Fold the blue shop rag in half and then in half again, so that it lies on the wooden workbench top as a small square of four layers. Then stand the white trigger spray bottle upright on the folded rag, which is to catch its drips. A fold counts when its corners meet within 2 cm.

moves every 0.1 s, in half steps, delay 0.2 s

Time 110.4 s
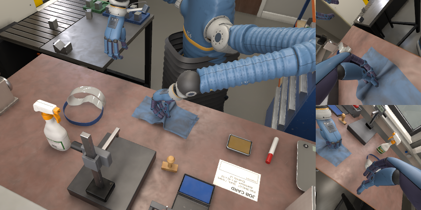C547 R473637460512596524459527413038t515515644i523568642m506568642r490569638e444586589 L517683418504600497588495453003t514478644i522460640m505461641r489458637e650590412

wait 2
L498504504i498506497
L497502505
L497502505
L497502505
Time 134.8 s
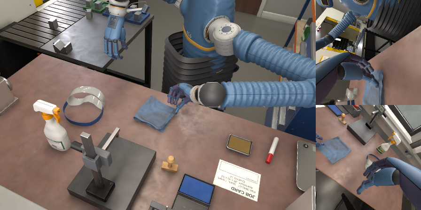C547 R472637460512596524459527413038t515515644i523568642m506568642r490569638e444586589 L529675421456590505519515403030t515480644i523436642m506435642r489435637e673632411

L500494503
hold
hold
L496498495497514503500t500502500i500499500m500499500r500499500
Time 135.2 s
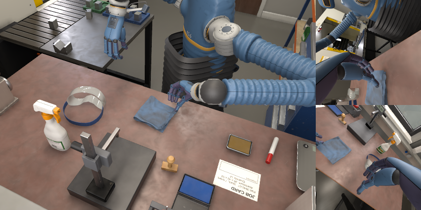C547 R472636460512596524459527413038t515515644i523568642m506568642r490569638e444586589 L529673421456590505518515403030t515480644i523436642m506435642r489435637e673632411

L491500489495530504500t500506500i500495500m500496500r500495500
L488502486495538504500t500509500i500492500m500492500r500492500
L488502486494538502500t500511499i500490500m500490500r500490500
L490500488494536502500t500511499i500489500m500489500r500490500
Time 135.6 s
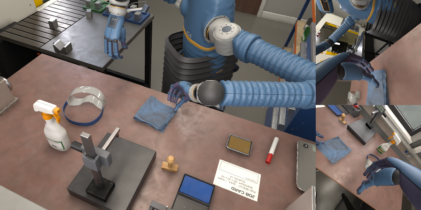C547 R472636460512596524459527413038t515515644i523568642m506568642r490569638e444586589 L528673420455589509508514401033t515482644i523434642m506434642r489433637e669634408

L488500489494536502500t500511498i500489500m500489500r500489500
L487500488494536502500t500512498i500489500m500489500r500489500
L487500488494536502500t500512498i500489500m500489500r500489500
L488500486494536502500t500510498i500491500m500491500r500491500
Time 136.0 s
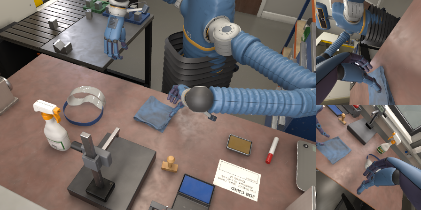C547 R472637460512596524459527413038t515515644i523568642m506568642r490569638e444586589 L525674417457588517481510402060t515496643i523421642m506421642r489420638e659638402

L488500486494536502500
L487500488495536504500
L488500489495534504500
L493506495496522501500
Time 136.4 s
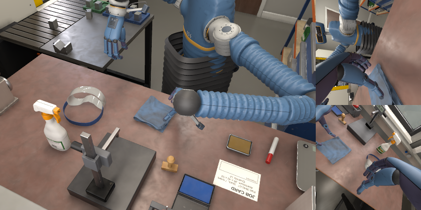C547 R472637460512596524459527413038t515515644i523568642m506568642r490569638e444586589 L523675414461588525455506411084t515508641i523409642m506409642r489408638e648643396

L497512500
L501514504
L503514503
L501514502
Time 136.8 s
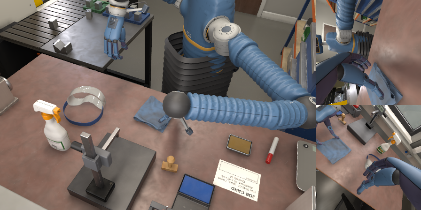C547 R472637460512596524459527413038t515515644i523568642m506568642r490569638e444586589 L521677412464588530441503419085t515508641i523409642m506409642r489408638e642646393

L501514502
L500512503
L500510503
L500508503
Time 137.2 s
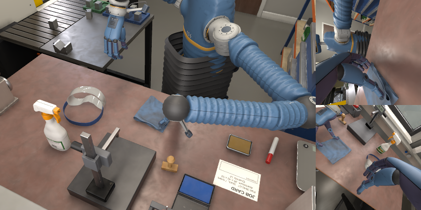C547 R472637460512596524459527413038t515515644i523568642m506568642r490569638e444586589 L521681412464588530441503419085t515508641i523409642m506409642r489408638e642645393

L503508503
hold
L500502503498500501500
hold
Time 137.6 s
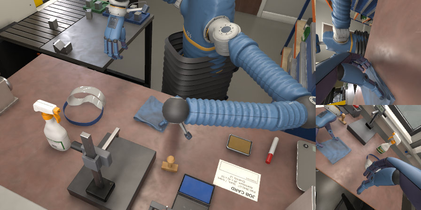C547 R472636460512596524459527413038t515515644i523568642m506568642r490569638e444585589 L521683412464588530441503419085t515509641i522409642m506409642r489408638e643645393

L500502503i502500500
hold
Lt500505501
hold
Lt500505501
Lt500505501
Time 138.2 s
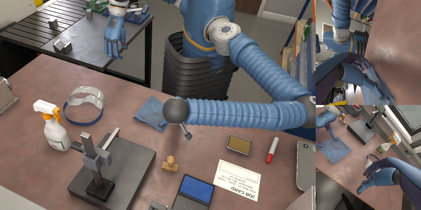C547 R472637460512596524459527413038t515515644i523568642m506568642r490569638e444586589 L521683412464588530441503419086t514509641i522409642m506409642r489408638e643645393

Lt500506500
Lt500508498
Lt501508498
Lt501506498
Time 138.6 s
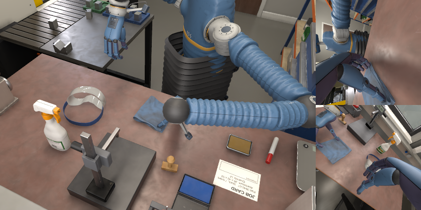C547 R472637460512596524459527413038t515515644i523568642m506568642r490569638e444586589 L521683412464588530441503419091t513515643i522409642m506409642r489408638e643645393

hold
hold
hold
hold
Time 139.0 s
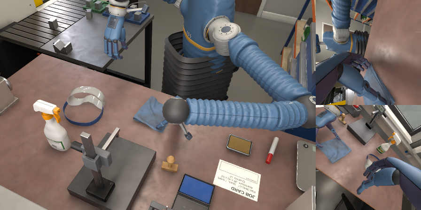C547 R472637460512596524459527413038t515515644i523568642m506568642r490569638e444586589 L521683412464588530441503419099t513523640i522409641m506409642r489408638e643645393

Lt500506498
hold
hold
hold
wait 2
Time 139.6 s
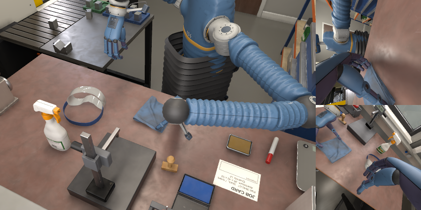C547 R472637460512596524459527413038t515515644i523568642m506568642r490569638e444586589 L521683412464588530441504419104t513528638i522409641m506409642r489408638e643645393

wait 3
L500488503
L498474504497498500500
L495466507497486497500
R501496504 L492466507495472491500
L488468508495458485500
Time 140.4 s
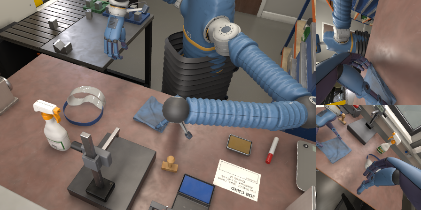C547 R472637460512596524459527413038t515515644i523568642m506568642r490569638e444586589 L521681412464589530442503419105t513528638i524409642m506409642r489408638e642645393

L485470510494450481500
L485474510494446481500
L484476509494444481500
L482478507494444481500
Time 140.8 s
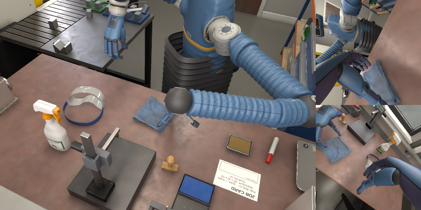C547 R472636460512596524459527413038t515515644i523568642m506568642r490569638e444586589 L519675413467593517467505406105t513528638i524409642m506409642r489408638e643645394

L482478507494446481500
L484480509494452484500
L485484507495458485500
L490486506497468490500
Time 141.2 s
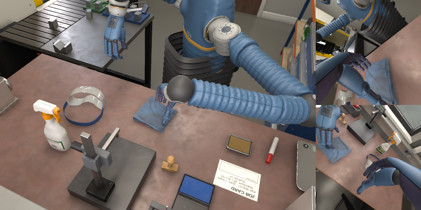C547 R472637460512596524459527413038t515515644i523568642m506568642r490569638e444586589 L515672413477597501507502400105t513528638i524409642m506409642r489408638e644644394

L494490505498476491500
L498492504499486496500
L500494503
hold
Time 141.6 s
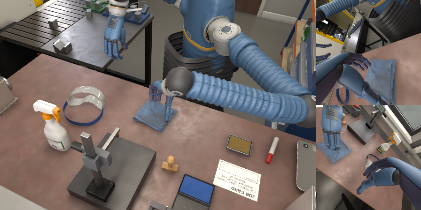C547 R472637460512596524459527413038t515515644i523568642m506568642r490569638e444586589 L513670413487599493532498405105t513528638i524409642m506409642r489408638e642645393

hold
L487476498500490503500t502489503i499504500m500504500r500503500
L471452491501476504500t502485503i499508500m500507500r500507500
L451426486502460506500t501486505i499510500m500510500r500510500
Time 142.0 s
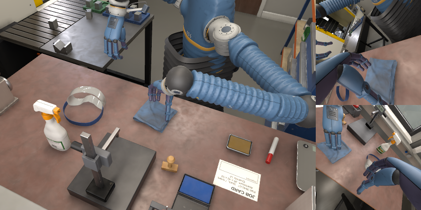C547 R472637460512596524459527413038t515515644i523568642m506568642r490569638e444586589 L513669413488599493535498406105t513528638i524409642m506409642r489408638e642644393

L439410484503448510500t500489502i500505500m500505500r500505500
L433400481505444512500t500488500i500504500m500505500r500505500
L432396479505442512500t500486499e439508478
L432396479502442511500t500488500e428504480
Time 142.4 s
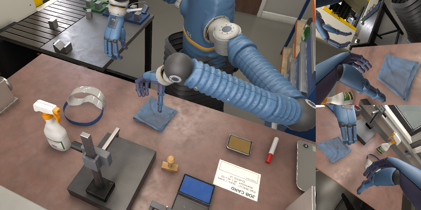C547 R472637460512596524459527413038t515515644i523568642m506568642r490569638e444586589 L502653410485598491562502422080t514513643i523418642m506418642r489417638e635646391

L432396479502442511500t500496500e423498481
L431402480502442511500t500496502i500504500m500502500
L429408479502442511500t500498500i501500500m499500500
L426424479502442511500t500498500i500499500m500499500
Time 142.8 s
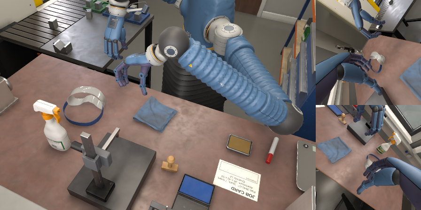C547 R472637460512596524459527413038t515515644i523568642m506568642r490569638e444586589 L487632404483598488588510454064t515499643i523420642m506420642r489419638e619647387

L425440477502442511500i500498500m500499500
L422456477502442511500
L418470475502442511500
L415482475502442511500
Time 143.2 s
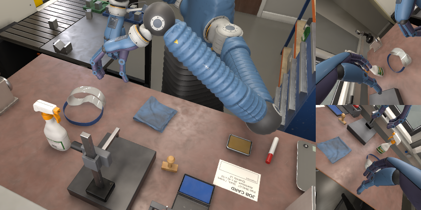C547 R472637460512596524459527413038t515515644i523568642m506568642r490569638e444586589 L471618399482597483598518495062t515497643i523420642m506420642r489419638e600645385

L415486475502442511500e416490506
L415488475502442511500e411488510
L414488474501442510500e405484515
L414490474501442510500
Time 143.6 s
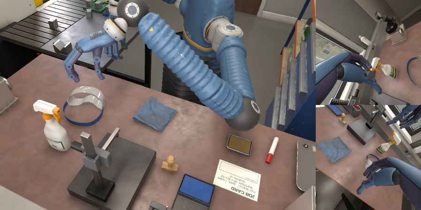C547 R472637460512596524459527413038t515515644i523568642m506568642r490569638e444586589 L453614393482596479590525536062t515497643i523420642m506420642r489419638e581643386

L414488474501442510500
L414496474502442509500
L414500471502444509500
L427516470501452507500e417490532
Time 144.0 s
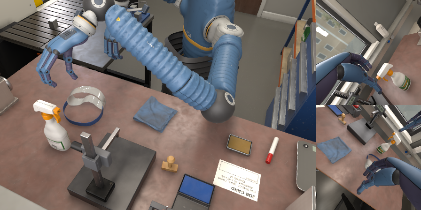C547 R472637460512596524459527413038t515515644i523568642m506568642r490569638e444585589 L435613387485596475565529570062t515497643i523420642m506420642r489419638e560638390

L444532472500464506500
L469544476498480504500
L487542485
L498526494
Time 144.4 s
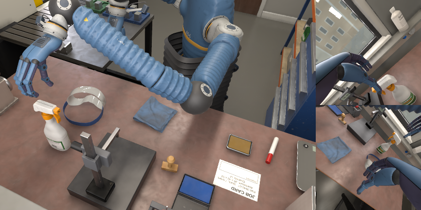C547 R472637460512596524459527413038t515515644i523568642m506568642r490569638e444585589 L421617380488596473539529587062t515497643i523420642m506420642r489419638e542636397

hold
hold
hold
hold
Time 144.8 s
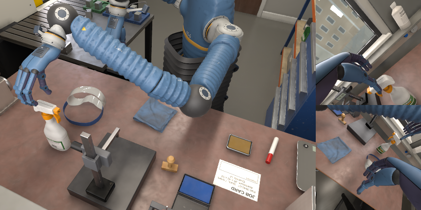C547 R472637460512596524459527413038t515515644i523568642m506568642r490569638e444585589 L420623379488595472538530588062t515497643i523420642m506420642r489419638e542639397

hold
hold
L504496502
hold
hold
